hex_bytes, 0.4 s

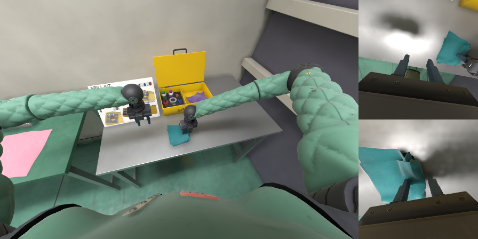R 55 733 454, -7 100 -2, 97 7 25, 46. L -200 550 402, 0 100 0, 97 0 23, 46. Base. Head -5 52. Camera 752, 0 79 61, 100 0 0

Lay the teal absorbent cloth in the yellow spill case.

8017A28348768017FFC86800800800800800800954800800800800800
